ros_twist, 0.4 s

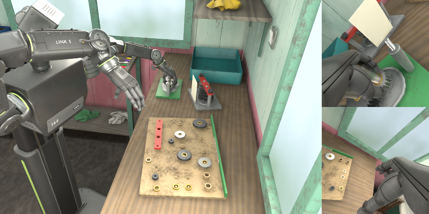R 424 8 416, 0 0 -100, 100 0 0, 81, tips 13 -10 103, 18 89 104, 3 90 105, -11 90 102, -24 88 86. L 229 725 63, 0 0 -100, -94 -33 0, 33, tips 13 -14 104, 20 -60 105, 6 -60 105, -8 -36 47, -18 -36 43. Base. Camera 836 -567 883, -38 73 -57, 89 46 0

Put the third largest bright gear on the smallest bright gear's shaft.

right_twist: {linear: {x: 0.000, y: 0.000, z: 0.000}, angular: {x: 0.00, y: 0.00, z: 0.00}}
right_gripper: {position: 0.081}
right_thumb: {thumb_x: 0.000, thumb_y: 0.000, thumb_z: 0.000}
right_index: {index_x: 0.000, index_y: 0.000, index_z: 0.000}
right_middle: {middle_x: 0.000, middle_y: 0.000, middle_z: 0.000}
right_ring: {ring_x: 0.000, ring_y: 0.000, ring_z: 0.000}
right_little: {little_x: 0.000, little_y: 0.000, little_z: 0.000}
left_twist: {linear: {x: -0.002, y: 0.001, z: 0.020}, angular: {x: 0.00, y: 0.00, z: 0.00}}
left_gripper: {position: 0.039}
left_thumb: {thumb_x: -0.002, thumb_y: 0.039, thumb_z: 0.005}
left_index: {index_x: 0.002, index_y: -0.021, index_z: 0.003}
left_middle: {middle_x: 0.000, middle_y: -0.021, middle_z: 0.005}
left_ring: {ring_x: 0.000, ring_y: 0.000, ring_z: 0.000}
left_little: {little_x: 0.000, little_y: 0.000, little_z: 0.000}
cmd_vel: {linear: {x: 0.000, y: 0.000}, angular: {z: 0.000}}
